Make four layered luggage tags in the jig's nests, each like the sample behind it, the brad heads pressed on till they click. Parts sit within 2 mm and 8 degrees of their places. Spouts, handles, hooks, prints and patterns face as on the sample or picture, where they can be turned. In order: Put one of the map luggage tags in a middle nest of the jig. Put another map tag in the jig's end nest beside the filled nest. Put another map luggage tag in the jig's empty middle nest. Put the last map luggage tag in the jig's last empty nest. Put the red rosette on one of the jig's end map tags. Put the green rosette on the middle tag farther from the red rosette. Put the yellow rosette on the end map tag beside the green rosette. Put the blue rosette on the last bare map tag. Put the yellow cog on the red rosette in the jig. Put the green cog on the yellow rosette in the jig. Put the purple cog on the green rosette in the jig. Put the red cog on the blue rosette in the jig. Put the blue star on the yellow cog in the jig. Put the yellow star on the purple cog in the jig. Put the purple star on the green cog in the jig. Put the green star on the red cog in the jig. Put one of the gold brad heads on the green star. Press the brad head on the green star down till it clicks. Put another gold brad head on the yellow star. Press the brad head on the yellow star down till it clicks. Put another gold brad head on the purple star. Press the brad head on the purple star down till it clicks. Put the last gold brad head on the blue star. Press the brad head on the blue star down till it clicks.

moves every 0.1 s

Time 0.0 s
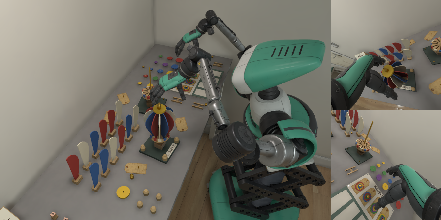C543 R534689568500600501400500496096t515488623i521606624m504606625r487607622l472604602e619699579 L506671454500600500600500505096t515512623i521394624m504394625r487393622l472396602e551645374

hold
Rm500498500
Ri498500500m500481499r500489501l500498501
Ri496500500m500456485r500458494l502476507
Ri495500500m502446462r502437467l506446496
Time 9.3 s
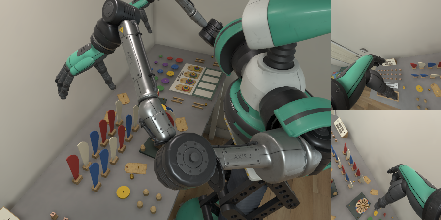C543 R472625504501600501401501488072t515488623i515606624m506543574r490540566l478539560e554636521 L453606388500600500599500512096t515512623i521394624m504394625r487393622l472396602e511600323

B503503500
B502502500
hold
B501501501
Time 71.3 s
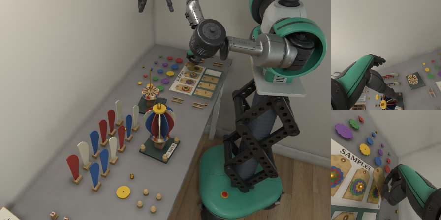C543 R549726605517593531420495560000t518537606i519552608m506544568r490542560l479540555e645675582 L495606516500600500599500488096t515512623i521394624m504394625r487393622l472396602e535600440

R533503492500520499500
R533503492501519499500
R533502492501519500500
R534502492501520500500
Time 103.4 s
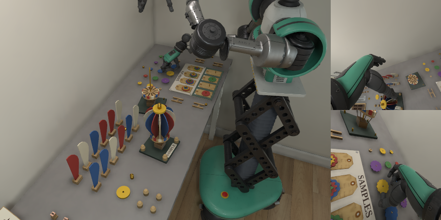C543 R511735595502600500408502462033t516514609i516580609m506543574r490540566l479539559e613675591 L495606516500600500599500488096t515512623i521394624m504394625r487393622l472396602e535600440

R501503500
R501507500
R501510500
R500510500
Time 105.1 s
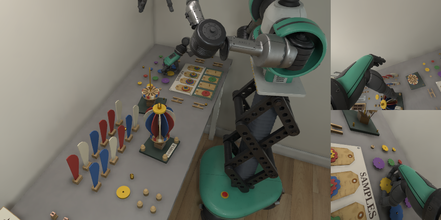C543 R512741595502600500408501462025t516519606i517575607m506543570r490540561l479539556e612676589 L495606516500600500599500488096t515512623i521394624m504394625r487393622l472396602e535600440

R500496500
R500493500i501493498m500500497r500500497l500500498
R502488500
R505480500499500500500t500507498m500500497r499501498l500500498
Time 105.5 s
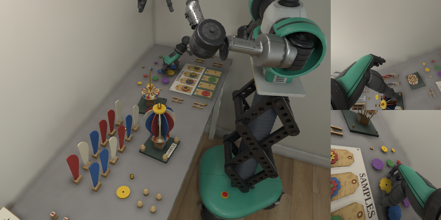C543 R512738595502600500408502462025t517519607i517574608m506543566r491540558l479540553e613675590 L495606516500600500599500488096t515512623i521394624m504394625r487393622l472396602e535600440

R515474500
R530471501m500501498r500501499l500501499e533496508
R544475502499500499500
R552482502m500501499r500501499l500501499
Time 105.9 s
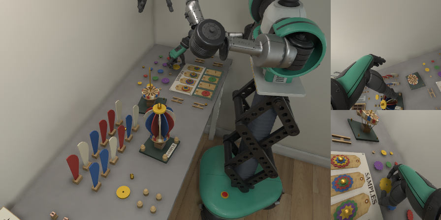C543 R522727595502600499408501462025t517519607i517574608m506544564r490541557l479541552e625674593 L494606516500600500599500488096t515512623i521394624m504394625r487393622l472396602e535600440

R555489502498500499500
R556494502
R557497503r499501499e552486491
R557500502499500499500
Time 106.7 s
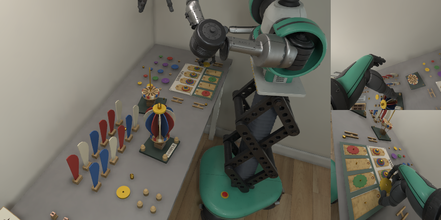C543 R568725595502600496408501461026t517519607i517574608m506545563r489542556l478541551e666660584 L495606516500600500599500488096t515512623i521394624m504394625r487393622l472396602e535600440

R543517502
R529520501499500499500
R514518501
R505513500
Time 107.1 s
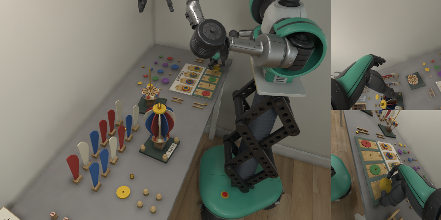C543 R581733595503600495408501461026t517519607i517574608m506545563r489542556l478541551e673656578 L495606516500600500599500488096t515512623i521394624m504394625r487393622l472396602e535600440

R500507500
R500504500
hold
hold
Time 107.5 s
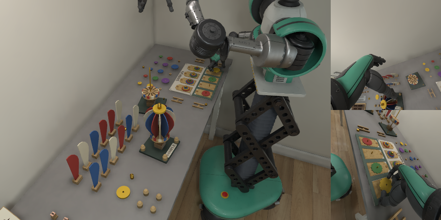C543 R581735595503600495408501461026t517519607i517574608m506545563r489542556l478541551e672657578 L495606516500600500599500488096t515512623i521394624m504394625r487393622l472396602e535600440

hold
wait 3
R499501500
R499502500499499500500
R499503500
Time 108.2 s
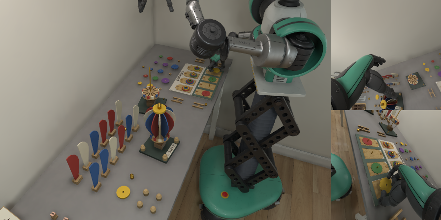C543 R581735595503600494408501460026t517519607i517574608m506545563r489542556l478541551e672657578 L495606516500600500599500488096t515512623i521394624m504394625r487393622l472396602e535600440

R500503500
R500504500
R500505500
R500507500
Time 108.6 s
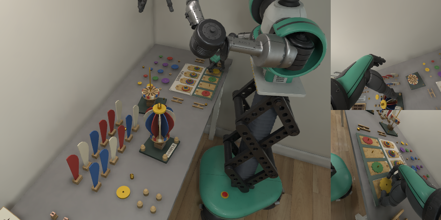C543 R581737595503600494408501461026t517519607i517574608m506545563r489542556l478541551e671658579 L495606516500600500599500488096t515512623i521394624m504394625r487393622l472396602e535600440

R500508499
R499507499t499506498r500501500
R499505500
hold
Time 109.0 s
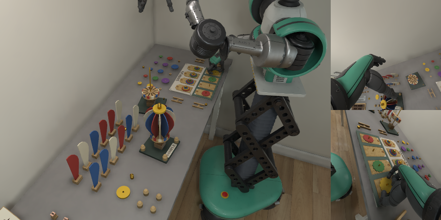C543 R580740595503600494408501460025t516519607i517574608m506545563r490543556l478541551e670659579 L495606516500600500599500488096t515512623i521394624m504394625r487393622l472396602e535600440

hold
hold
R500500500t500503499i501496499
Rt501500500i500499500
R500501500t499499500i500501500
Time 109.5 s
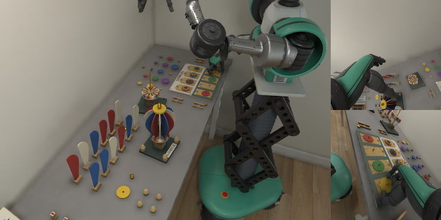C543 R580740595503600494408501460026t517519607i517574608m506545563r490543556l478541551e670659579 L495606516500600500599500488096t515512623i521394624m504394625r487393622l472396602e535600440

Rt498498501i499502500
Rt499497501i499503500
Rt500497501i499504501m500499503r500498502l500499501
Rt500497501
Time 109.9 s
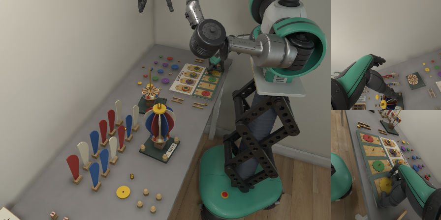C543 R580740595503600494408501461030t515516608i516578609m506544565r490542557l478541552e670659579 L495606516500600500599500488096t515512623i521394624m504394625r487393622l472396602e535600440

Rt501497502i500502501r500500502l500500501
Rl501500501
Rr500500501l501500501
Rt500498501
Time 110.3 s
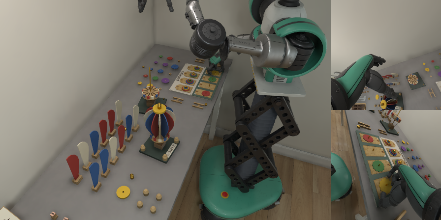C543 R580740595503600494408501460032t516515608i516579609m506544566r490542559l478540553e670659579 L495606516500600500599500488096t515512623i521394624m504394625r487393622l472396602e535600440

hold
hold
R501497500t500498501
R500493500
R499489500t500499500m500500502r500500501l500500501
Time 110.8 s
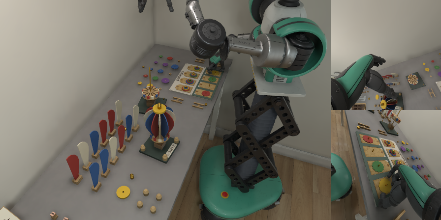C543 R580739595503600494408501461033t516513609i516579609m506544566r490542559l478540553e670659579 L495606516500600500599500488096t515512623i521394624m504394625r487393622l472396602e535600440

R498486500t500501500m500500505r500500502l500499504
R491481502m500500506
R480478504m500500505r500500502l501499504e492504508
R465482509501500501500r500500502e479511516
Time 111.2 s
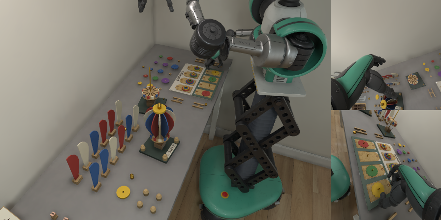C543 R575731597503600494408501461033t516514609i516579609m506544573r490541562l479539558e670658581 L495606516500600500599500488096t515512623i521394624m504394625r487393622l472396602e535600440

R454489512m500500502r500500502
R448494514r500500502l500500501
R446497514501500500500t500500499r500500502l500500501
R446499514502501501500
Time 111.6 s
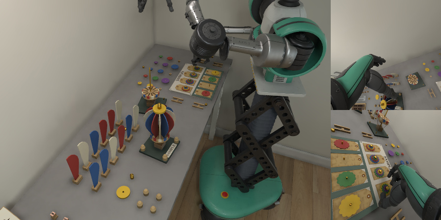C543 R554729603503600496408501461032t516514609i516579609m506544574r490541564l478539559e655664591 L495606517500600500599500488096t515512623i521394624m504394625r487393622l472396602e535600440

R447499513r500499501
R447499513502500501500r500499501
R447500514502500501500
R448503514
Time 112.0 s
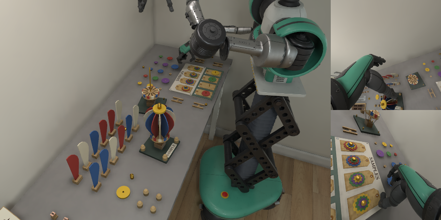C543 R533729609502600498408501462032t516514608i516579609m506544574r490540565l479539559e634668598 L495606516500600500599500488096t515512623i521394624m504394625r487393622l472396602e535600440

R451506512r500500501
R463510509502500501500
R477513505
R491513502
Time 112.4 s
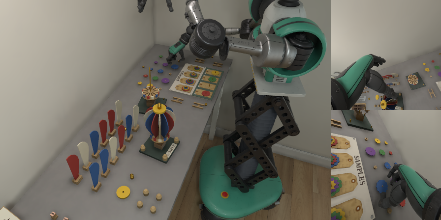C543 R519733613502600499408502462032t516514608i516579609m506544574r490540566l479539559e618670598 L494606516500600500599500488096t515512623i521394624m504394625r487393622l472396602e535600440

R497509500
R501506499
hold
hold
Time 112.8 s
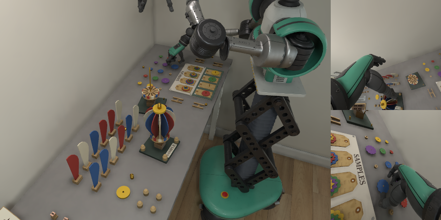C543 R519735613501600499408501462032t516514608i516579609m506544574r490540566l479539559e617670597 L495606516500600500599500488096t515512623i521394624m504394625r487393622l472396602e535600440

hold
R500500500
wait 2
R500503500
R500506500
R500509500
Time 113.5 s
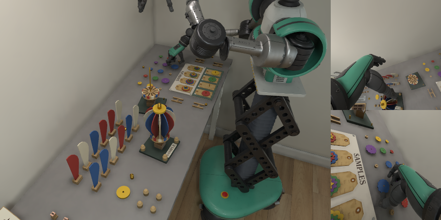C543 R519736613502600499408501462032t516514608i516579609m506544574r490540566l479539559e616671597 L495606516500600500599500488096t515512623i521394624m504394625r487393622l472396602e535600440

R500510500
R500508500
R500506500t500503498i500497498
R500503500t501505498i501495498
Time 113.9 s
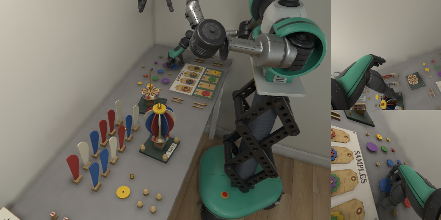C543 R519739613501600499408501462032t516514608i516579609m506544574r490540566l479539559e615671596 L495606516500600500599500488096t515512623i521394624m504394625r487393622l472396602e535600440

R500503500
Rt501505500i501495500
Rt500504500i500495500
Rt500501500i500499500
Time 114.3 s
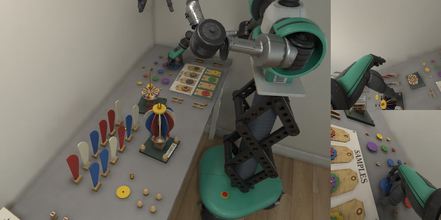C543 R519740613501600499408501462025t517519607i517574608m506544574r490540566l479539559e615671596 L495606516500600500599500488096t515512623i521394624m504394625r487393622l472396602e535600440

R501500500t500504499i500497499m500500498r500500498l500500499
Rm500500497r500500497l501500497
Ri501495499m500500497r500500497
Rt500505499m500500497r500500497l501500497
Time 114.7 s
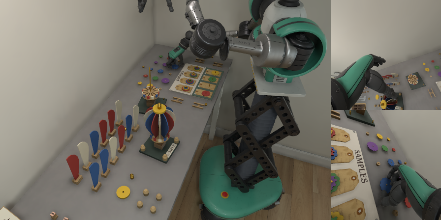C543 R519740613501600499408501462025t516519607i516574608m506544571r490540563l479539557e615671596 L495606516500600500599500488096t515512623i521394624m504394625r487393622l472396602e535600440

Ri501494498m500500497r500500497
R500498500t500506498i501493498m500500497r500500497l500500498
R500496500t500507498m500500497r500500497l500501498
R500493500
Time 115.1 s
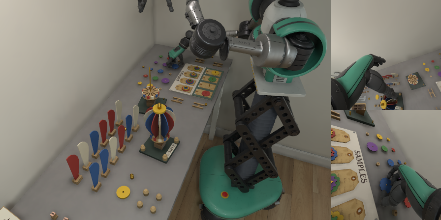C543 R519739613501600499408501462025t516519607i517574608m506544567r490540559l479540554e615671596 L495606516500600500599500488096t515512623i521394624m504394625r487393622l472396602e535600440

R502489498m500500497r500501497l500501498
R505482495
R513478487m500500497l500501498
R523478476499500500500
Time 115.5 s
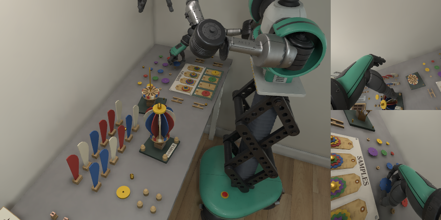C543 R522732609501600500408501462025t516519607i517574608m506544564r490541557l478541552e620670598 L494606516500600500599500488096t515512623i521394624m504394625r487393622l472396602e535600440

R532483467m500501498r500501499l500501499e541500495
R537489463
R539493461498500499500
R539496461r499501499
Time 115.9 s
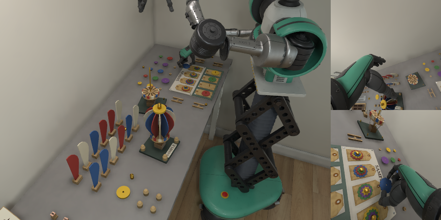C543 R537728594502600498408501462025t516519607i517574608m506545562r490542556l478542551e637670595 L495606516500600500599500488096t515512623i521394624m504394625r487393622l472396602e535600440

R538498461
R538500461499500499500
R539501461
R539501462499500499500
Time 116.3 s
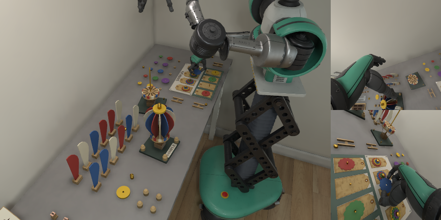C543 R550728580502600498408501462025t516519607i517574608m506545562r490543556l478542551e653667588 L495606516500600500599500488096t515512623i521394624m504394625r487393622l472396602e535600440

R538502462498500499500e535491476
R536504463e532491474
R530509469
R521513479
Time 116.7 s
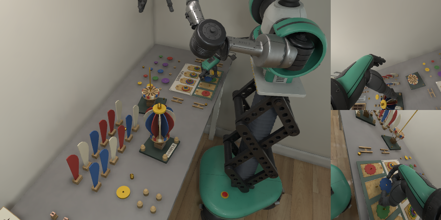C543 R564730565503600496407501462025t516519607i517574608m506545562r490543556l478542551e666664578 L495606516500600500599500488096t515512623i521394624m504394625r487393622l472396602e535600440

R512514488
R505511495
R501507499
hold
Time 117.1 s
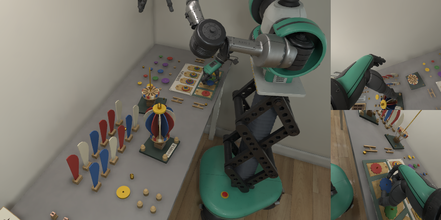C543 R567735562503600496408501462025t516519607i517574608m506545562r490543556l478542551e668663575 L495606516500600500599500488096t515512623i521394624m504394625r487393622l472396602e535600440

hold
R500500500
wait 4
R499501500498500500500
R499502500497500500500
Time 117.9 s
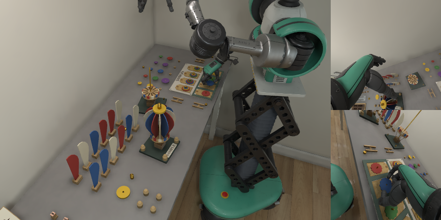C543 R567735562503600495408501462025t516519607i517574608m506545562r490543556l478542551e668663576 L495606516500600500599500488096t515512623i521394624m504394625r487393622l472396602e535600440

R500503501497501500500
R500503501
R500504500
R500505499
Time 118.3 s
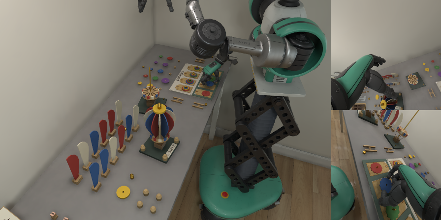C543 R567737562503600493407500463025t516519607i517574608m506545562r490543556l478542551e667663577 L495606516500600500599500488096t515512623i521394624m504394625r487393622l472396602e535600440

R500507499
R500508500
R500507500
R500505500
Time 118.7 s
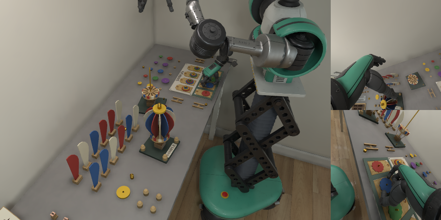C543 R567740562503600493407500462025t516519607i517574608m506545562r490543556l478542551e666664576 L495606516500600500599500488096t515512623i521394624m504394625r487393622l472396602e535600440

hold
hold
hold
R500500500t500503500i500496499
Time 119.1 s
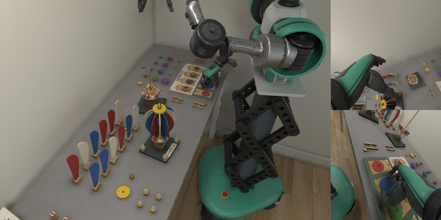C543 R567740562503600493407500462026t516519607i517574608m506545562r490543556l478542551e666664576 L495606516500600500599500488096t515512623i521394624m504394625r487393622l472396602e535600440

R500501500t499500500i500499500
Rt499499500i500501500
Rt499498500i500502500
Rt500497501i500503500
Rt500497501i499504501m500499505r500500503l500498504
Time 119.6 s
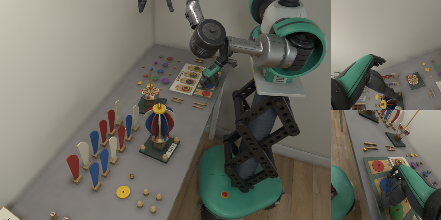C543 R567741562503600493407500462028t515517607i516576608m506545562r490543556l478542551e666664576 L495606516500600500599500488096t515512623i521394624m504394625r487393622l472396602e535600440

Rt500497501m500499506
R500500500t500498501r500500503
Rt500498501
Rr500499501l501500501
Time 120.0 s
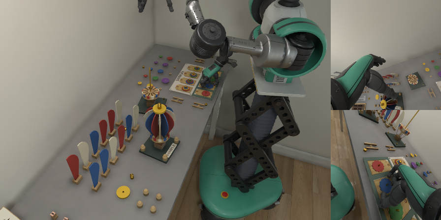C543 R567740562503600493407500462031t515515608i516579609m506544568r490542559l478540555e666664576 L495606516500600500599500488096t515512623i521394624m504394625r487393622l472396602e535600440

Rt500498501r500499501
hold
Rr500499501
Rt500499501
hold
Rt501499501
Rt501499501
hold
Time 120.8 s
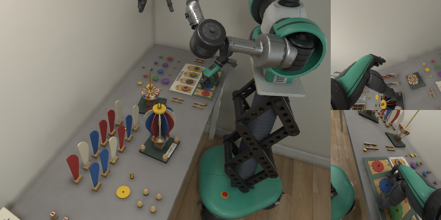C543 R567740562503600493407500462032t516514608i516579609m506544568r490541561l478540555e666664576 L495606516500600500599500488096t515512623i521394624m504394625r487393622l472396602e535600440

R500498500t500500501
R500494500
R500489500t500500501m500500501
R498485500t500503498i500498499m500500506r500500505l501499504
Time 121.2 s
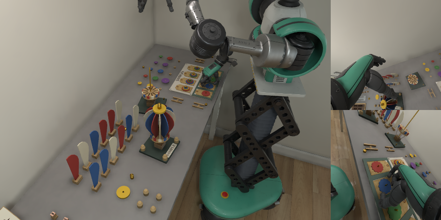C543 R567739562503600493407500463032t516514609i516579609m506544568r490541561l478540555e667664577 L495606516500600500599500488096t515512623i521394624m504394625r487393622l472396602e535600440

R490480499500499500500t500502500i500499500
R480478499t500504499i501496499m500500502r500500502l500500502
R464481500501500500500t500503498i500498499m500500501r500500501l500500501e473520503
R452487500501500500500t500501500i500499500e460527502
